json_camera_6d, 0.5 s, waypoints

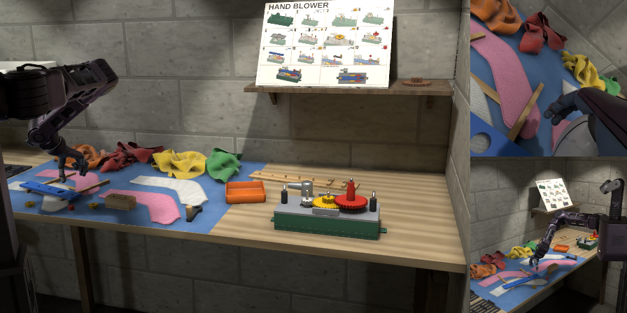R -525 63 1564, 5 95 30, 59 -27 76, 58, tips 12 4 105, 20 75 105, 6 74 105, -8 33 56, -18 33 50. Base. Camera 579, -4 -96 -29
{"arm": {"position": [-0.525, 0.063, 1.564], "rotation": [-0.806, -0.141, 0.575, 0.590, -0.265, 0.762], "gripper": 0.058, "thumb": [0.012, 0.004, 0.105], "index": [0.020, 0.075, 0.105], "middle": [0.006, 0.074, 0.105], "ring": [-0.008, 0.033, 0.056], "little": [-0.018, 0.033, 0.050]}, "base": [0.000, 0.000, 0.000]}

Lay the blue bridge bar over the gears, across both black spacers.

{"arm": {"position": [-0.621, 0.078, 1.613], "rotation": [-0.837, -0.127, 0.533, 0.546, -0.265, 0.795], "gripper": 0.058, "thumb": [0.012, 0.004, 0.105], "index": [0.020, 0.075, 0.105], "middle": [0.006, 0.075, 0.105], "ring": [-0.008, 0.033, 0.056], "little": [-0.018, 0.033, 0.049]}, "base": [0.000, 0.000, 0.000]}
